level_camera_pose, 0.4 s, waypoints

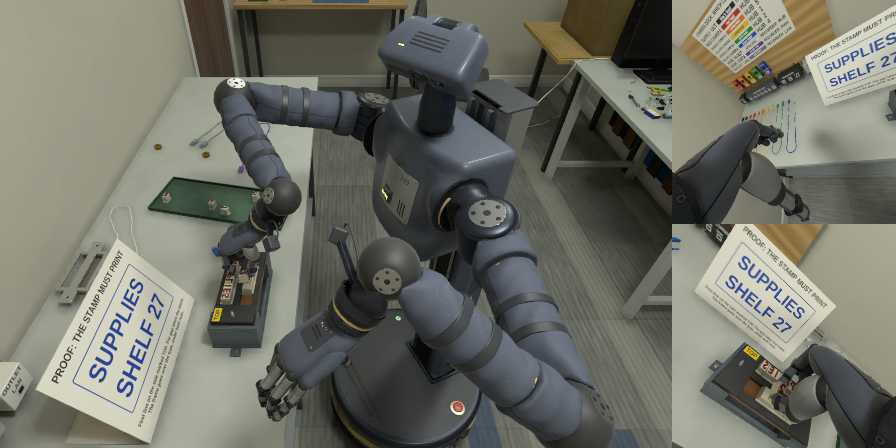R -208 730 643, 0 100 0, -100 0 -5, 7, tips 15 31 124, 15 60 126, 6 45 63, -10 42 56, -22 41 51. L -42 576 313, 0 100 0, 91 0 41, 96, tips 15 12 123, 21 -106 124, 4 -106 125, -12 -107 122, -28 -104 102. Base. Camera 1690, 0 67 74, 100 0 0
R448682411500600500400500495007t500500500i500500500m500500500r500500500l500500500 L489644328500600500591500541096t500500500i500500500m500500500r500500500l500500500 B500500500

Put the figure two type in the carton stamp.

R449685406500600500400500502000t502515495i503485495l501499501 L489644329
